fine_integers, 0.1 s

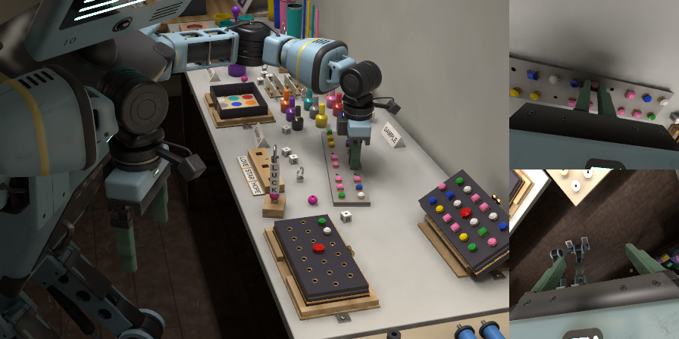R 332 -314 260, 0 0 -100, 0 -100 0, 110. L 556 391 26, 0 0 -100, 23 -97 0, 13. Base. Camera 670 -1060 827, -21 84 -50, 97 24 0
33189,-31443,25988,-31415,-4,-9,11000,55611,39079,2554,-31191,-3663,52,1342,0,0,0

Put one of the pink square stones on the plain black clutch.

33189,-31440,25988,-31415,0,-10,11000,55610,39079,2904,-31189,-3668,43,0,-1,20,0
